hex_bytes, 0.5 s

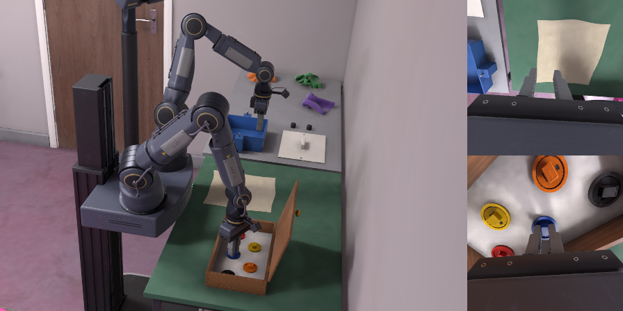R 76 1159 1459, 0 100 0, -64 0 -77, 12. L 165 938 1971, 0 100 0, -17 0 -99, 28. Base. Camera 1968, 3 48 88, 100 -7 0

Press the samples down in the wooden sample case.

7FF7FD7D17FE7FF7E4BC77FA8038128017FF82BBDA800800800
